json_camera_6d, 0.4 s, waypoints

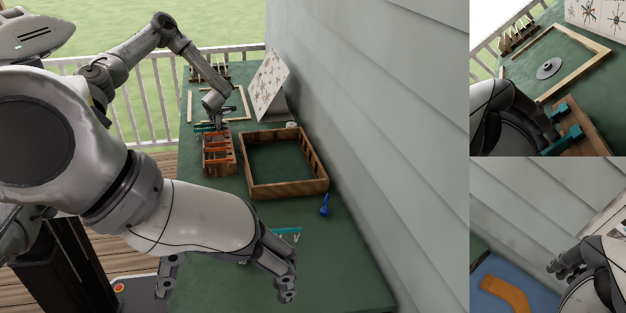R -15 128 340, 4 80 59, 99 -9 6, 104, tips 9 -10 133, 25 112 135, 7 113 135, -11 113 131. L -78 -136 1503, 3 76 65, 11 64 -76, 17, tips 16 -34 134, 26 -67 136, 7 -67 135, -11 -43 71. Base. Camera 852, -4 -80 -59
{"right": {"position": [-0.015, 0.128, 0.340], "rotation": [-0.098, -0.590, 0.802, 0.995, -0.088, 0.056], "gripper": 0.104, "thumb": [0.009, -0.010, 0.133], "index": [0.025, 0.112, 0.135], "middle": [0.007, 0.113, 0.135], "ring": [-0.011, 0.113, 0.131]}, "left": {"position": [-0.078, -0.136, 1.503], "rotation": [0.994, -0.095, 0.061, 0.109, 0.643, -0.758], "gripper": 0.017, "thumb": [0.016, -0.034, 0.134], "index": [0.026, -0.067, 0.136], "middle": [0.007, -0.067, 0.135], "ring": [-0.011, -0.043, 0.071]}, "base": [0.000, 0.000, 0.000]}

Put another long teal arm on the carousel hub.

{"right": {"position": [-0.015, 0.129, 0.340], "rotation": [-0.098, -0.589, 0.802, 0.994, -0.089, 0.056], "gripper": 0.104, "thumb": [0.009, -0.010, 0.133], "index": [0.025, 0.112, 0.135], "middle": [0.007, 0.113, 0.135], "ring": [-0.011, 0.113, 0.131]}, "left": {"position": [-0.078, -0.136, 1.503], "rotation": [0.994, -0.095, 0.062, 0.108, 0.643, -0.758], "gripper": 0.000, "thumb": [0.017, -0.042, 0.135], "index": [0.025, -0.056, 0.136], "middle": [0.007, -0.058, 0.136], "ring": [-0.011, -0.043, 0.071]}, "base": [0.000, 0.000, 0.000]}
